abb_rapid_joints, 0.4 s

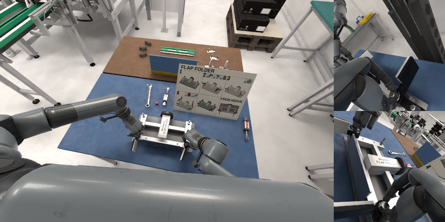R joints -18 42 -50 121 -5 -39 27, 329 -93 85, 4 4 -100, 81 59 5, 2, tips 14 34 123, 25 59 125, 6 45 64, -13 42 57. L joints 29 61 -63 105 101 -63 -94, 360 185 85, -2 -5 -100, 58 81 -5, 2, tips 15 -33 123, 25 -59 125, 6 -45 64, -13 -42 57. Torso joints 890. Base. Head 4 60. Camera 116 3 778, 50 4 -87, 7 -100 0
T_ROB_R: MoveAbsJ [-18.2,42.3,-49.7,121.4,-5.5,-39.4,26.7], vmax, fine, tool0;
T_ROB_R: g_MoveTo 2.2;
T_ROB_R: Set_thumb [13.9,33.6,122.8];
T_ROB_R: Set_index [24.6,59.3,124.6];
T_ROB_R: Set_middle [5.6,45.2,63.7];
T_ROB_R: Set_ring [-13.5,42.2,56.5];
T_ROB_L: MoveAbsJ [28.8,61.5,-62.8,105.1,100.6,-63.2,-94.3], vmax, fine, tool0;
T_ROB_L: g_MoveTo 2.4;
T_ROB_L: Set_thumb [15.0,-32.9,122.8];
T_ROB_L: Set_index [24.5,-58.6,125.1];
T_ROB_L: Set_middle [5.6,-45.1,63.6];
T_ROB_L: Set_ring [-13.5,-42.0,57.2];
Set_torso [889.8];
Set_base [0.0,0.0,0.0];
Set_head [3.9,60.0];

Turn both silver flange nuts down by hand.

T_ROB_R: MoveAbsJ [-30.9,24.0,-43.9,117.8,-28.8,-45.7,40.3], vmax, fine, tool0;
T_ROB_R: g_MoveTo 0.0;
T_ROB_R: Set_thumb [20.9,51.5,115.8];
T_ROB_R: Set_index [22.8,40.9,116.9];
T_ROB_R: Set_middle [5.6,45.3,63.7];
T_ROB_R: Set_ring [-13.4,42.4,56.3];
T_ROB_L: MoveAbsJ [34.8,55.4,-66.6,100.9,98.1,-76.5,-106.6], vmax, fine, tool0;
T_ROB_L: g_MoveTo 0.0;
T_ROB_L: Set_thumb [21.0,-52.1,116.7];
T_ROB_L: Set_index [22.5,-37.8,116.1];
T_ROB_L: Set_middle [5.6,-45.1,63.5];
T_ROB_L: Set_ring [-13.5,-42.9,56.2];
